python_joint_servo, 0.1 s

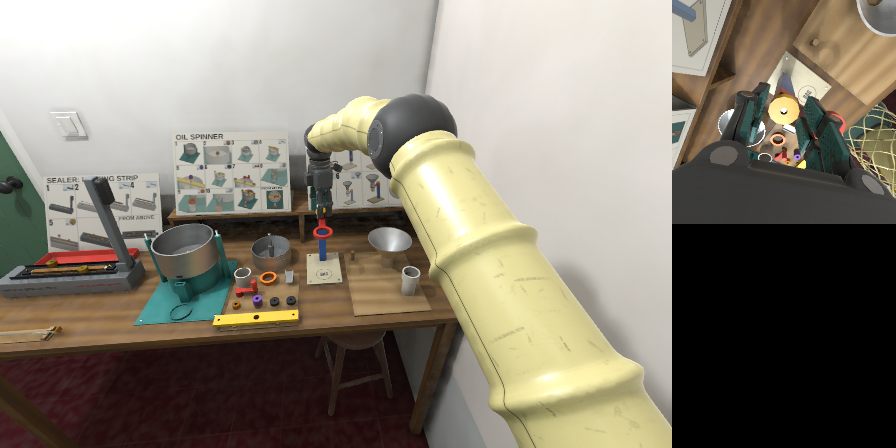R joints 120 -13 14 47 -6 -72 86, 967 62 218, 0 0 -100, -92 -40 0, 46. Torso joints 601. Camera 140 1 666, 85 1 -52, 1 -100 0
arm.servo_j([2.092, -0.230, 0.239, 0.825, -0.102, -1.253, 1.506])
arm.gripper.move(0.046)
torso.move(0.601)

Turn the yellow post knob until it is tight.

arm.servo_j([2.083, -0.198, 0.317, 0.823, -0.190, -1.259, 1.071])
